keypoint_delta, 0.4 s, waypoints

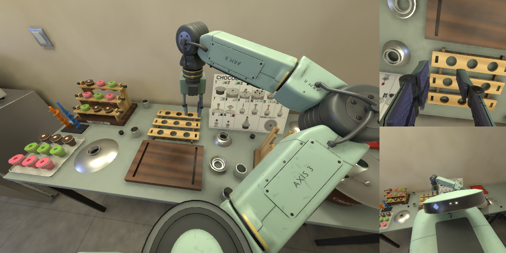R 11 321 407, 1 100 2, -100 1 -1, 40. Base. Camera 550, 0 71 70, 100 0 0

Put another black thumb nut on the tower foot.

R356529530499501498499500507 B500500500
